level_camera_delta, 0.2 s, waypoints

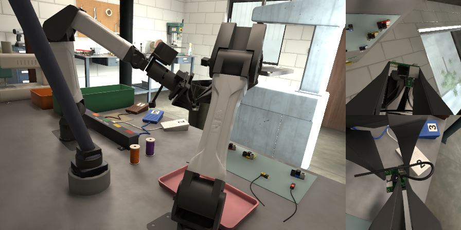R 110 198 819, -56 67 48, 21 -45 87, 8. L 81 226 827, 87 49 4, 22 -47 85, 37. Camera 367, 2 31 95, 100 -8 0

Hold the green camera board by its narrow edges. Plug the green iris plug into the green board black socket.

R501499499500500499492 L501499500500500499490
